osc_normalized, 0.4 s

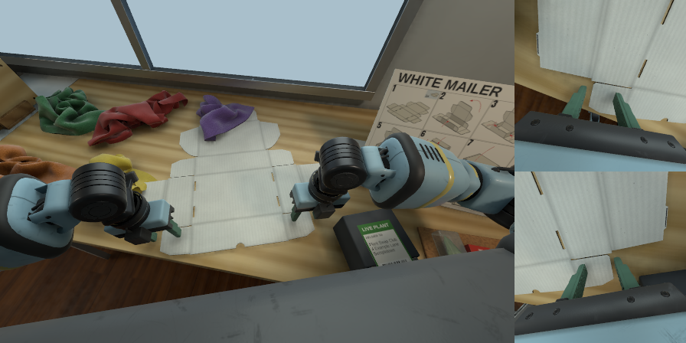R 384 -161 799, 0 11 -99, 1 -99 -11, 50. L 383 187 800, 0 -11 -99, 0 -99 11, 50. Base. Camera 193 -10 1281, 58 -8 -81, -14 -99 0

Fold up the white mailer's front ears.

[-0.005, 0.064, -0.035, -0.005, -0.004, -0.001, 0.10, 0.000, -0.075, -0.038, 0.005, -0.004, 0.001, 0.10, 0.000, 0.000, 0.000]
